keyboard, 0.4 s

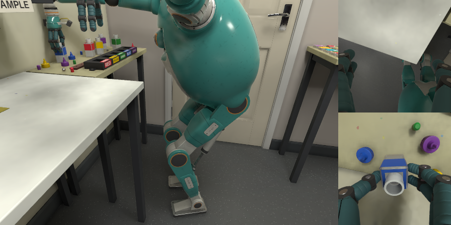R -547 186 1049, -1 100 1, 8 1 -100, 41, tips 0 -29 145, 12 28 147, -12 28 147. L -209 41 622, 0 100 0, -10 0 100, 126, tips 0 75 145, 12 -74 147, -12 -74 147. Base. Camera 1056, 0 46 89, 100 -1 0

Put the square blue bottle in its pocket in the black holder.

R> r6 x18 thumb 0 10 -3 index 0 -6 -2 middle 0 -6 -2
